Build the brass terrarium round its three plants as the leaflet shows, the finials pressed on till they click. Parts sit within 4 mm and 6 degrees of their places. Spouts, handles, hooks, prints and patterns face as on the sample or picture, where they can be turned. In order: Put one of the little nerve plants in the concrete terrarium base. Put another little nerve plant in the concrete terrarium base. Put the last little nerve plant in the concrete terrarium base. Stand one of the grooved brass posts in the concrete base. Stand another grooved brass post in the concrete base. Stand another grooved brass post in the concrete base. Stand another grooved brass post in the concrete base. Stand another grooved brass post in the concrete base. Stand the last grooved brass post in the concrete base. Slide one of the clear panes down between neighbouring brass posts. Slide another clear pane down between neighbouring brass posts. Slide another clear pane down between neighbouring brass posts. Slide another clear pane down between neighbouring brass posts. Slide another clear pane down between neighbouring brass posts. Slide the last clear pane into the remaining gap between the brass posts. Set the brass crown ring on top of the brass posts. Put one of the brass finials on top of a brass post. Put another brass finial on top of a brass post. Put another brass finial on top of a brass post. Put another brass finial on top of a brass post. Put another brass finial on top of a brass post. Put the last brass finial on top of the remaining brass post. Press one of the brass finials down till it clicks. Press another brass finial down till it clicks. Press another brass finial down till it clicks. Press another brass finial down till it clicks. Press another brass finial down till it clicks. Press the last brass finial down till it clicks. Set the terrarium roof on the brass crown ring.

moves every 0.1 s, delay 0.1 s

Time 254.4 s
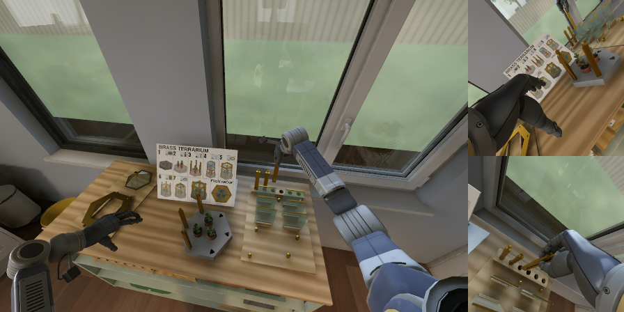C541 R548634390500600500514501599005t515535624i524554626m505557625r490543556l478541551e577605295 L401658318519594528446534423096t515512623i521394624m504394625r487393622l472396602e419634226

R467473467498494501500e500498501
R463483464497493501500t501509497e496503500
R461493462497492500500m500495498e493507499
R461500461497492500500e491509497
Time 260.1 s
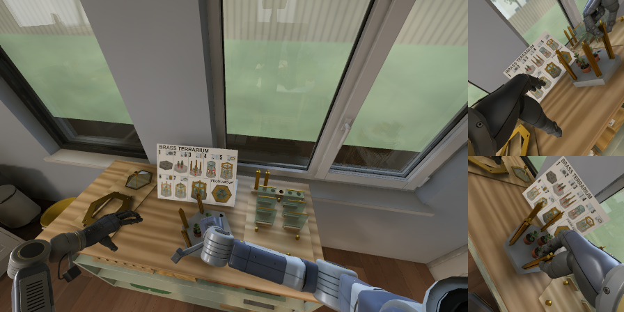C541 R476662315501600504467497594006t515535624i524554626m506557625r490543556l478541551e560630273 L401658319519594528446534423096t515512623i521394624m504394625r487393622l472396602e419634226

R501502499
hold
R501500498
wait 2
Rt501508498i499496498m500497499r500500501
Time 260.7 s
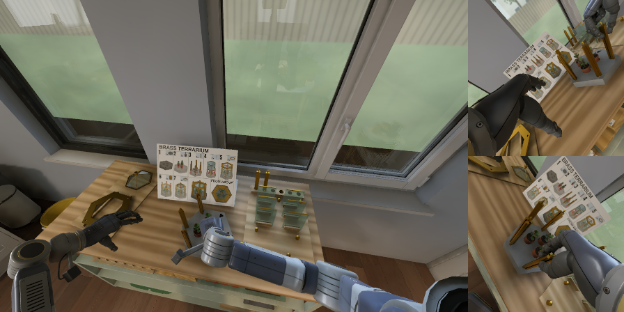C541 R476663315501600504467497594006t515535624i524554626m506557625r490543556l478541551e560630272 L401658319519594528446534423096t515512623i521394624m504394625r487393622l472396602e419634226

R501499499t500500499i500505500m500504500r500498503l500499501
R501498499t500491500i501513500m500512500r500499505l501498505
R501496499t500487501i500515500m500513500r500498505l501498508
R501492499t500488501i499513499m500511500r500499504e500497506
R501488499t500494500i499507499m500505500r500500502e500496508
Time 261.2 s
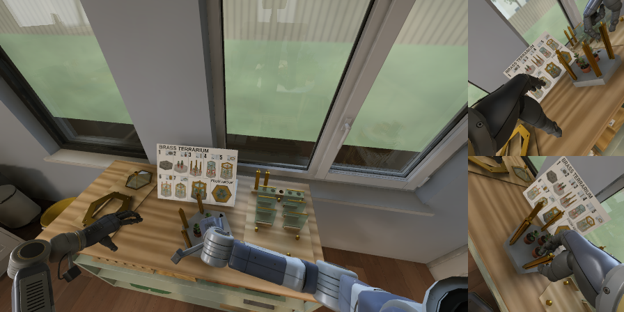C541 R476661315500600504466497594031t515524624i524569625m506570625r490541562l479539558e560630273 L401658319519594528446534423096t515512623i521394624m504394625r487393622l472396602e419634226

R502483500t500498500i500502500r500500502e498495509
R501478500r500500502l500500501e497495511
R501472499r500500502e495493514
R502468500r500500502e494491516
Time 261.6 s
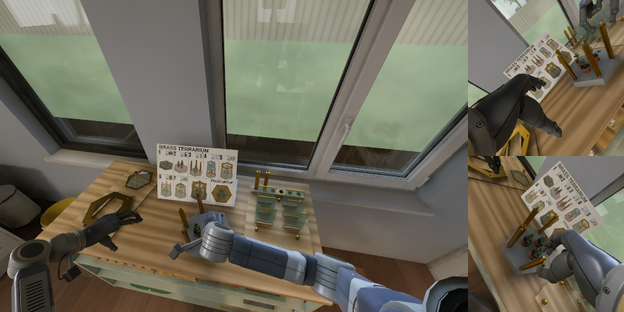C541 R476654315501600504466497594035t515522624i524571625m506572625r490541564l479539560e559628276 L401658319519594528446534423096t515512623i521394624m504394625r487393622l472396602e419633226

R510470510500502500500e499490515
R519475521500504500500r500499501
R526482530500506500500
R530489535499506500500
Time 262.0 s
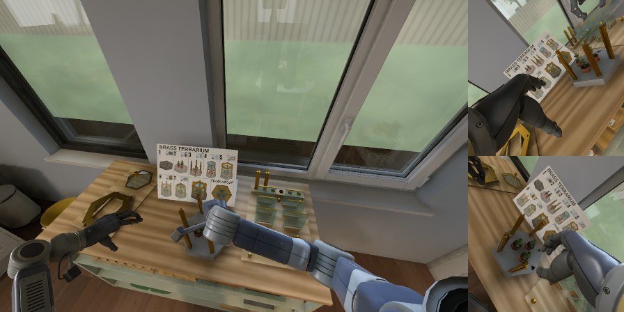C541 R483641324501600504472497596035t515522624i524571625m506572625r490540566l479539560e560624283 L401658319519594528446534423096t515512623i521394624m504394625r487393622l472396602e419634226

R532493539499507500500
R533496540500507500500
R534497540500507500500e515493504
R534498539500507500500e514492506
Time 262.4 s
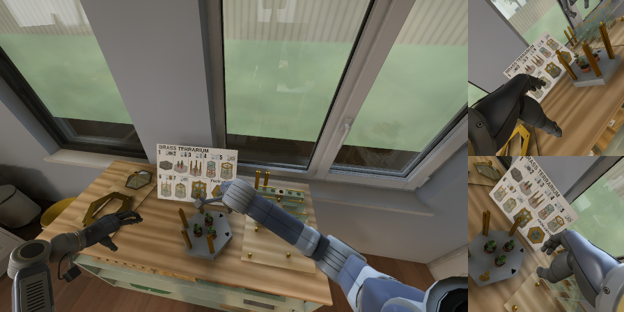C541 R496639341501600502481498598035t515522624i524571625m506572625r490540566l479539560e566621284 L401658319519594528446534423096t515512623i521394624m504394625r487393622l472396602e419634226

R534499540500508501500e512492506
R533501540500508501500
R533501540500507500500
R533501539500507500500
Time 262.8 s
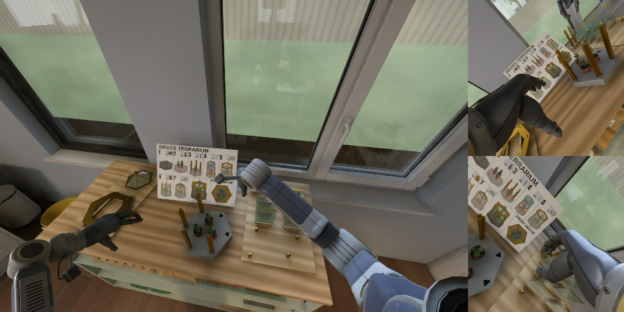C541 R511640359501600501493499600035t515522624i524571625m506572625r490540566l479539560e571618287 L401658319519594528446534423096t515512623i521394624m504394625r487393622l472396602e419634226

R534502539500508500500
R533503539500508500500
R533504539500507500500e504485513
R533505539501507500500e503484513
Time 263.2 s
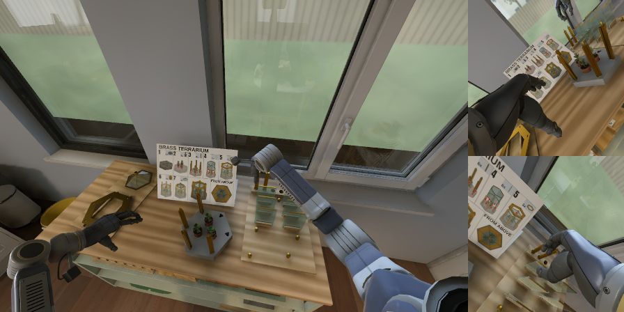C541 R525641376501600500504500600035t515522624i524571625m506572625r490540566l479539560e572612292 L401658319519594528446534423096t515512623i521394624m504394625r487393622l472396602e419634226

R532507537501507500500e500485513
R528509534500506501500
R524511529500505501500
R519512522501505500500
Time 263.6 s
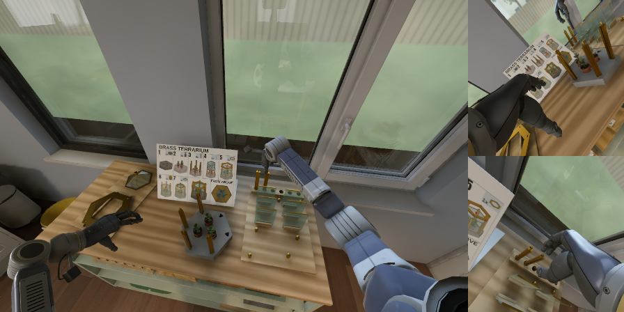C541 R538645392500600499513501599035t515522624i524571625m506572625r490540566l479539560e571606297 L401658318519594528446534423096t515512623i521394624m504394625r487393622l472396602e419634226

R513512514
R507512508
R503508503500501500500
R501504500
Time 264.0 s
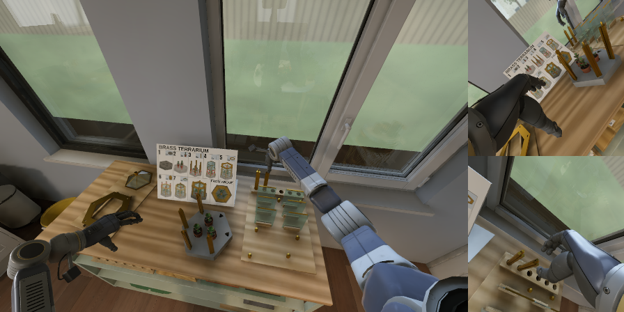C541 R541650397500600499516501599035t515522624i524571625m506572625r490540566l479539560e570605298 L401658318519594528446534423096t515512623i521394624m504394625r487393622l472396602e419634226

hold
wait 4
R500499498
hold
hold
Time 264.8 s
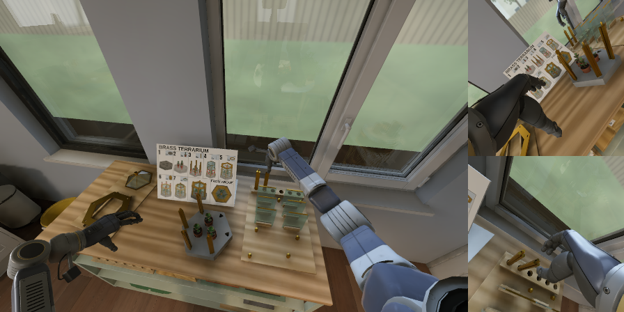C541 R541651396500600500517500599035t515522624i524571625m506572625r490540566l479539560e569605298 L401658318519594528446534423096t515512623i521394624m504394625r487393622l472396602e419634226

hold
R500506498501500500500t500505500i500495500m500495500
R500514498
R500523498t500505500i500495500m500495500
R500527499t500504500i500495500m500495500
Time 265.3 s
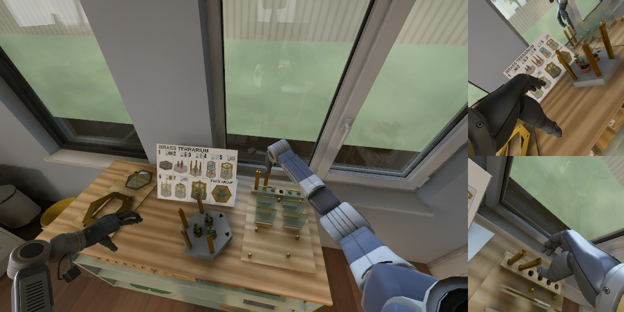C541 R541654396500600500517500599028t515525624i524568625m506568625r490540566l479539560e569607298 L401658318519594528446534423096t515512623i521394624m504394625r487393622l472396602e419634226

R500524499t500504500i500495500m500495500
R501518499t500504500i500494500m500495500
R501509499t500504500i500494500m500495500
Rt500504500i500494500m500495500
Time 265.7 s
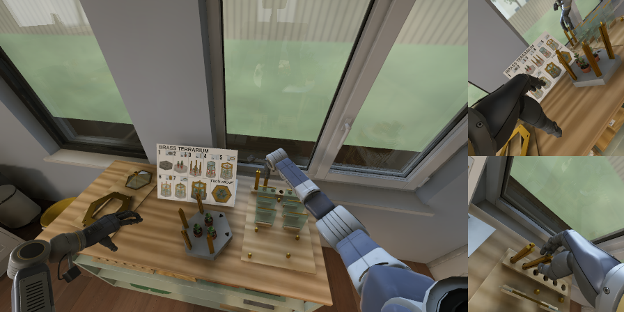C541 R541665396500600500517500599015t515531624i524561626m506562625r490540566l479539560e567609297 L401658318519594528446534423096t515512623i521394624m504394625r487393622l472396602e419634226

Rt500505500i500494500m500495500
Rt500503500i500494500m500495500
Rt500500499i499499500m500495500
Rt500506499i499496499m500498499
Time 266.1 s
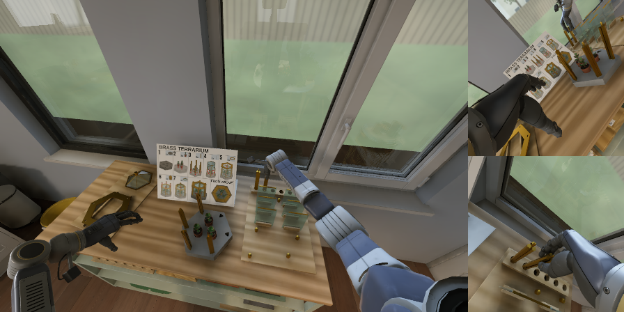C541 R541665396500600500517500599009t515533625i525556626m506557626r490540566l479539560e567609297 L401658318519594528446534423096t515512623i521394624m504394625r487393622l472396602e419634226

Rt501515495i498493497m500496497r500501498l500500498
Rt502523492i498490495m499493495r500500497
Rt503523491i497489495m499491495r500500497l501500497
Rm499490495r500500497
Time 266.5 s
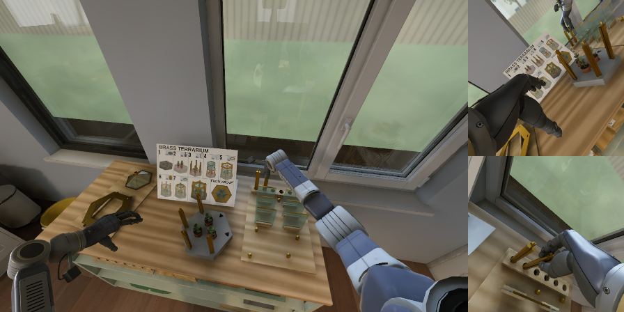C541 R541665396500600500517500599004t515536624i524554625m506556625r490540564l479539558e567609296 L401658318519594528446534423096t515512623i521394624m504394625r487393622l472396602e419634226

Rt503518494m500491496r500500497l501501497
R500497498t502515495i498491497m500492497r500500497
R500495498t502514496i498492498m500493497r500500497l500500498
R500491499t502512496i498493497r500500497l500500498
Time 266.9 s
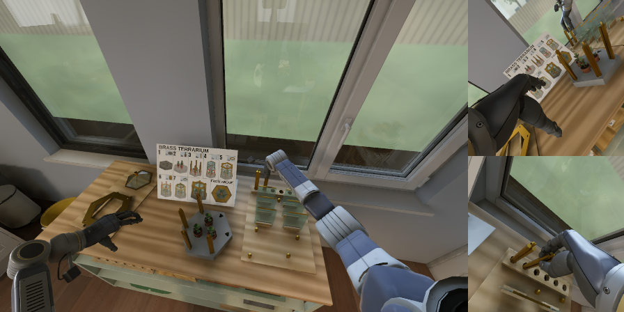C541 R541665396500600500517500599004t515536624i524554625m506557625r490540561l479540555e567609296 L401658318519594528446534423096t515512623i521394624m504394625r487393622l472396602e419634226

R500486499t502512496i498493497l500500498
R501478499t502511496i498494497m500494497r499501498l500501498
R501470499t502511497i498494498e507491505
R499462498t502510497l500501499e508488507
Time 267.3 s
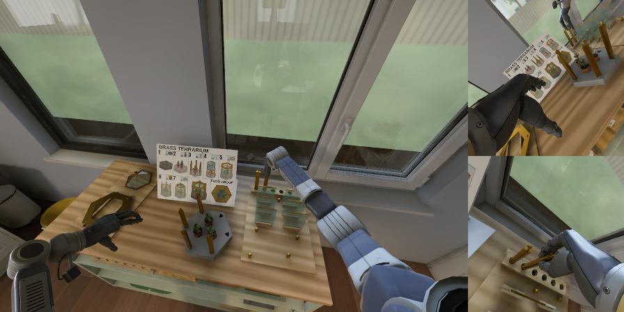C541 R541657396500600501517499599005t515536624i524554625m506556625r490541557l479540552e569607297 L401658318519594528446534423096t515512623i521394624m504394625r487393622l472396602e419634226

R497457496500499500500r500501499l500501499
R493452494499498500500t501510497
R488450492498497500500
R478454486498494500500r500502499
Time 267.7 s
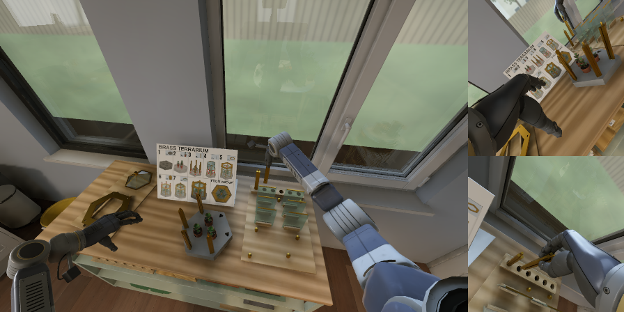C541 R539638395500600500515500599005t515535624i524554626m506556625r490542556l478542551e571602300 L401657318519594528446534423096t515512623i521394624m504394625r487393622l472396602e419634226

R469462480498492501500
R462477476497491501500e493493506
R457492473496489500500m500495498e490498504
R455506472496488500500e487504501
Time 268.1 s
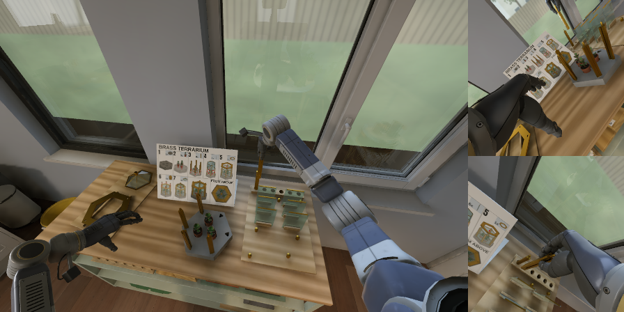C541 R524625386500600496503504600005t515535624i524554626m506556625r490543556l478542551e568600302 L401658318519594528446534423096t515512623i521394624m504394625r487393622l472396602e419634226

R455515472496489500500e485508499
R457520473496489500500e484510498
R458522473497489500500e484510498
R459524474497489500500e483509497
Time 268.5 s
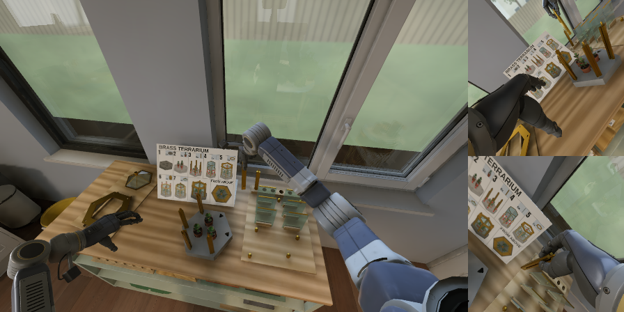C541 R505632375501600491485509598005t515535624i524554626m506557625r490543556l478542551e562604301 L401658318519594528446534423096t515512623i521394624m504394625r487393622l472396602e419634226

R460525475497490500500e482508497
R463527476497491499500e482508497
R467527479498492499500e484508497
R475527484499494500500e487507496
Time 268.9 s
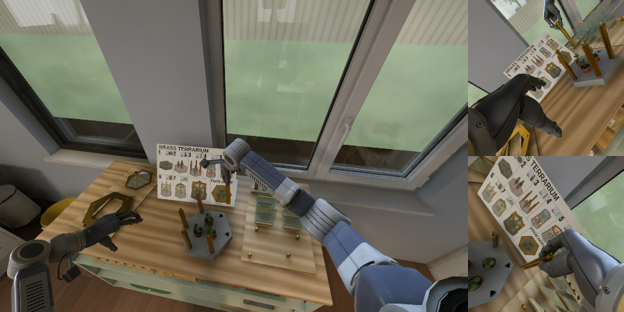C541 R490642365504599487473513595005t515535624i524554626m506557625r490543556l478542551e556607301 L401658318519594528446534423096t515512623i521394624m504394625r487393622l472396602e419634226

R484525489499496500500
R493521493499497500500
R499516497
R501509499
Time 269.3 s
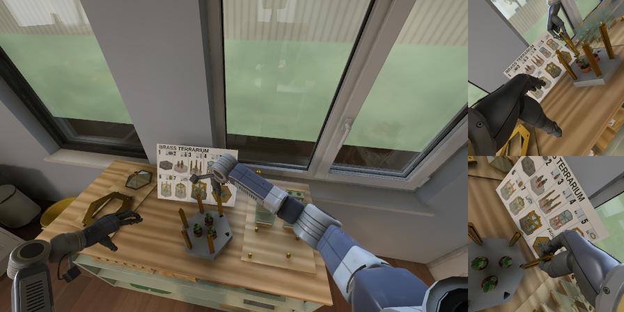C541 R481653360506599486466516593005t515535624i524554626m506557625r490543556l478542551e552610299 L401658318519594528446534423096t515512623i521394624m504394625r487393622l472396602e419634226

R501504499
hold
hold
hold
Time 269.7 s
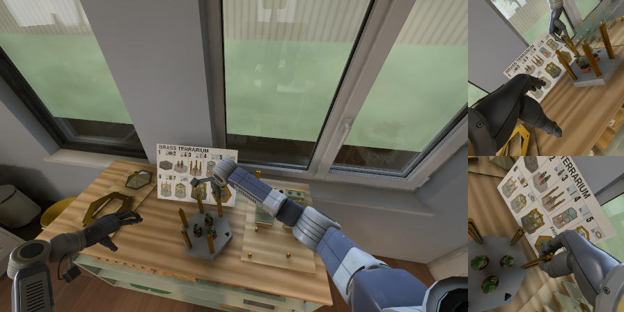C541 R481657360506599486465515593005t515535624i524554626m506557625r490543556l478542551e552611298 L401658318519594528446534423096t515512623i521394624m504394625r487393622l472396602e419634226

hold
hold
R502498500
hold
Rt501509497i499495498m500494497
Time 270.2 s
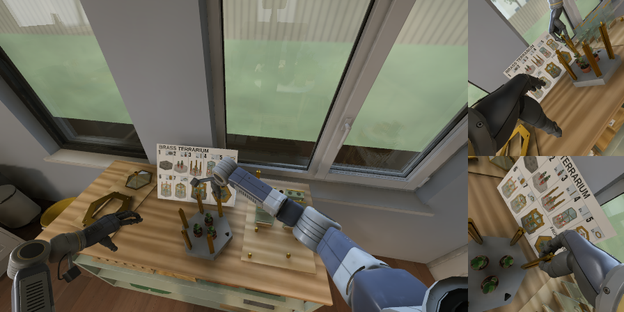C541 R481656360506599486466515593005t515535624i524554626m506557625r490543556l478542551e552611298 L401658318519594528446534423096t515512623i521394624m504394625r487393622l472396602e419634226

hold
hold
hold
hold
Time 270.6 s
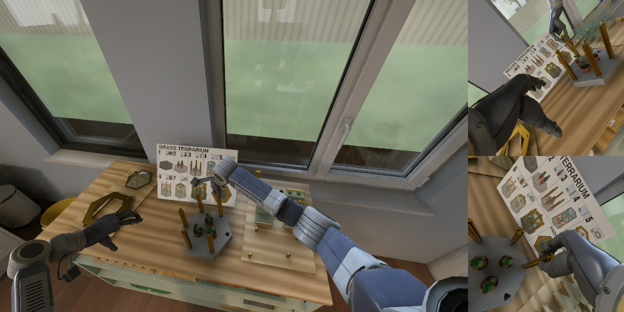C541 R481656360506599486466515593005t515535624i524554625m506556625r490543556l478542551e552611298 L401658318519594528446534423096t515512623i521394624m504394625r487393622l472396602e419634226

hold
R502500499
R502502499
R502504498501499500500
R501504498
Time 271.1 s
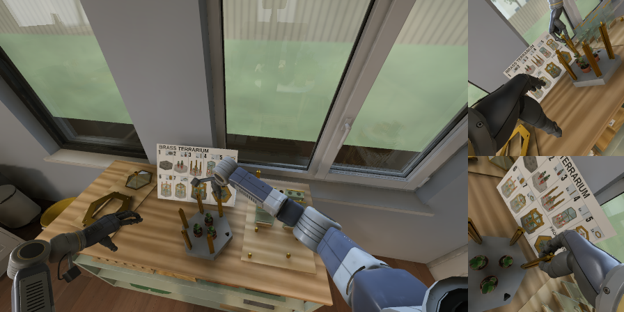C541 R482657360506599486465515593005t515535624i524554625m506556625r490543556l478542551e552611297 L401658318519594528446534423096t515512623i521394624m504394625r487393622l472396602e419634226

R501503500
R500502502
hold
R501499498502500501500
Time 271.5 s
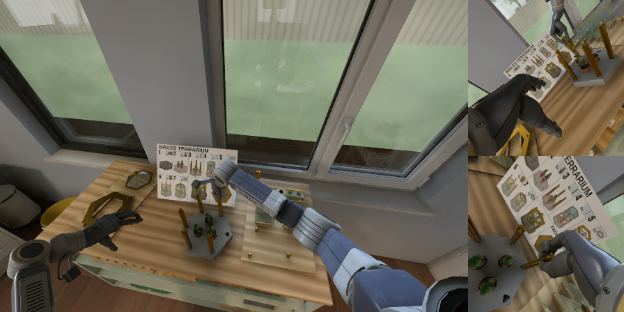C541 R481659361506599486465515592005t515535624i524554625m506556625r490543556l478542551e552611297 L401658318519594528446534423096t515512623i521394624m504394625r487393622l472396602e419634226

R502499496504500501500
R503499494504500501500
R504500493504500502500
R504501493504500502500
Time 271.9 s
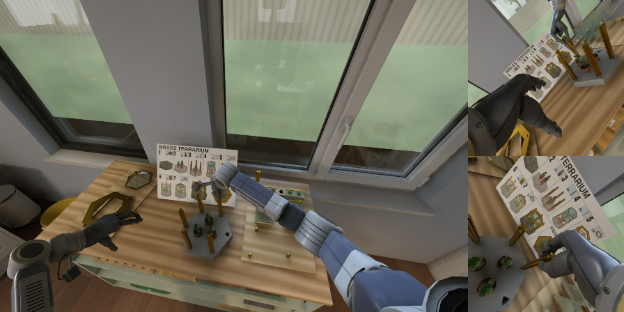C541 R482659360505599491465510593005t515535624i524554625m506556625r490543556l478542551e554613295 L401658318519594528446534423096t515512623i521394624m504394625r487393622l472396602e419634226

R503500493504500501500
R503500493504500501500
R503501494504500502500
R503502494504500502500
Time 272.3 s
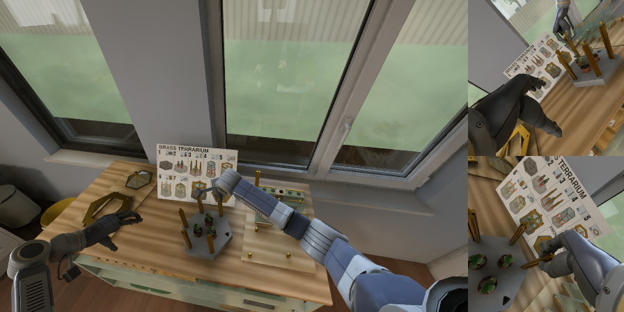C541 R483659358502600497464504593005t515535624i524554625m506556625r490543556l478542551e557617292 L401658318519594528446534423096t515512623i521394624m504394625r487393622l472396602e419634226

R503502495
R501503496
R501504498501500500500
R501505499
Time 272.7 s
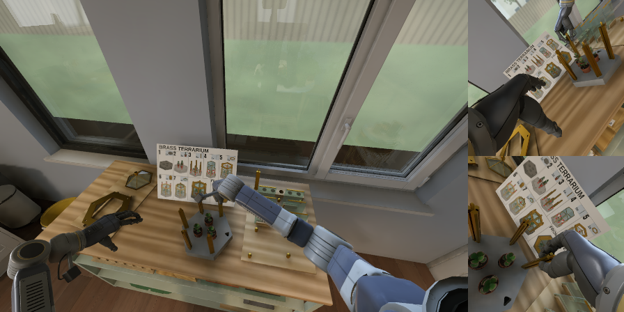C541 R483661356501600500464500593005t515535624i524554625m506556625r490543556l478542551e558619289 L401658319519594528446534423096t515512623i521394624m504394625r487393622l472396602e419634226

R502505499
R501504499
R501502499
hold
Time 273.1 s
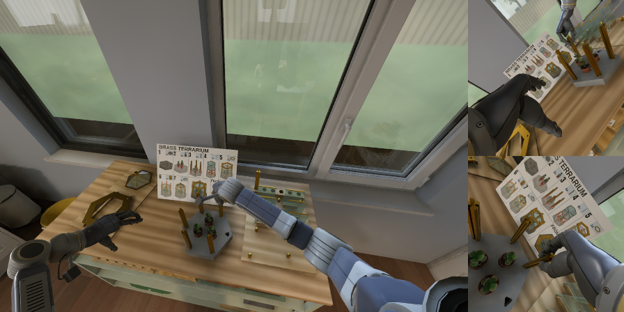C541 R483663356501600501464499593005t515535624i524554625m506556625r490543556l478542551e558620288 L401658319519594528446534423096t515512623i521394624m504394625r487393622l472396602e419634226

hold
Rt500505499i499498500m500497499
R501500499t500501500i500501500m500500501
R501498499t500498500i500501500m500502500
R501497499t500497500i500503500m500503500
R501492499t500496500i500504500m500504500
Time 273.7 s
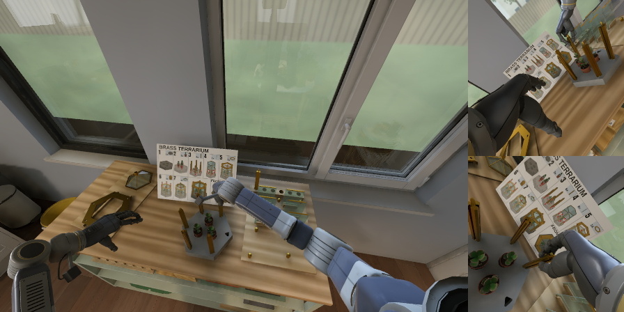C541 R483663356501600501464499593010t515533624i525556626m506558625r490543556l478542551e558620288 L401658319519594528446534423096t515512623i521394624m504394625r487393622l472396602e419634226

R501486499t500493500i501511500m500508500r500499502l500499501e502495506
R501481499t500490500i500515500m500512500r500497503l500499504e503493508
R501477499t500493500i499512500r500499505l500499503
R501470499i499506500r500499503l501499505
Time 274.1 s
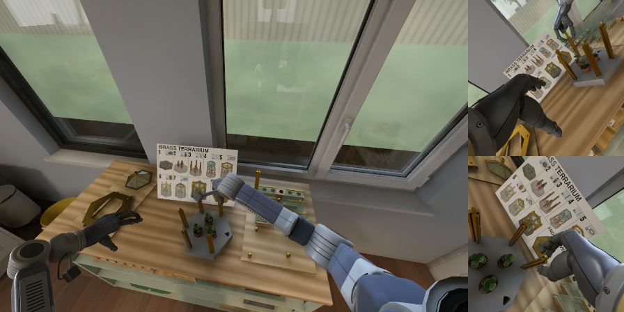C541 R483656356501600501464499593029t515524625i525568626m506568626r490541558l478541554e559618290 L401658319519594528446534423096t515512623i521394624m504394625r487393622l472396602e419634226

R503466501500501500500r500501504l500500503
R513469511500504500500r500500504l500500503
R525477521499508500500
R534486528499510501500
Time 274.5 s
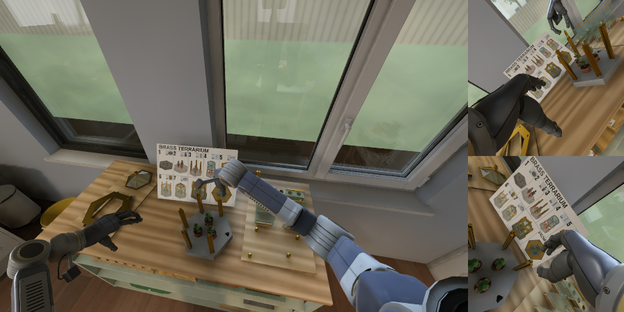C541 R489642361501600501470499596034t514522625i524572626m506572626r490541564l478540558e560614295 L401658319519594528446534423096t515512623i521394624m504394625r487393622l472396602e419634226

R538493532500512501500r500500502l501500501e510490506
R541497535500513500500e510489507
R542499536500513500500r500499501
R541502535500513500500r500499501l500499501
